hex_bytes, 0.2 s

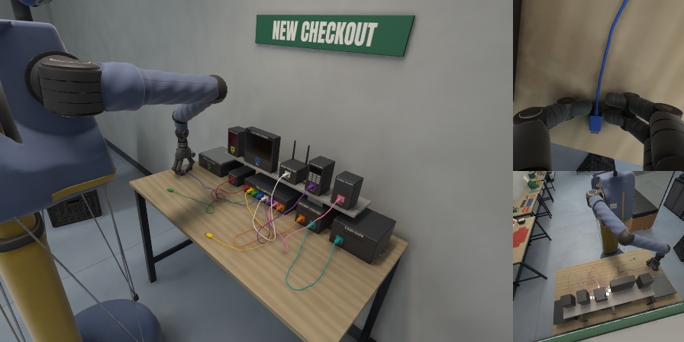R -396 785 1488, 0 100 1, -49 0 -87, 18, tips 0 -22 158, 15 19 159, -15 19 159. Base. Camera 787, 3 45 89, 100 -6 0

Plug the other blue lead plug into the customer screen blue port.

7FE80780F800800800DC78007F980E80081B80D80080E80D800800800
